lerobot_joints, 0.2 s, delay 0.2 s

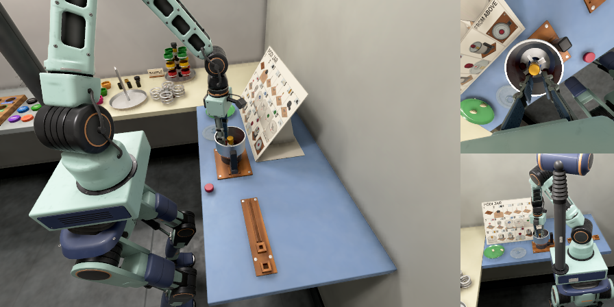R joints -70 31 -44 126 38 36 23, 352 206 911, 0 0 -100, -41 -91 0, 25. Torso joints 387. Base. Camera 320 -415 1435, 6 71 -70, 99 -14 -5
{"j1.pos": -70.5, "j2.pos": 31.1, "j3.pos": -44.0, "j4.pos": 126.3, "j5.pos": 37.6, "j6.pos": 36.1, "j7.pos": 23.5, "grip.pos": 18, "t1.pos": 387.0, "forward.pos": 0.0, "left.pos": 0.0, "turn_left.pos": 0.0}

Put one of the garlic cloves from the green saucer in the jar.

{"j1.pos": -78.0, "j2.pos": 25.2, "j3.pos": -52.5, "j4.pos": 124.6, "j5.pos": 29.7, "j6.pos": 43.1, "j7.pos": 29.8, "grip.pos": 18, "t1.pos": 386.7, "forward.pos": -0.1, "left.pos": 0.0, "turn_left.pos": 0.0}
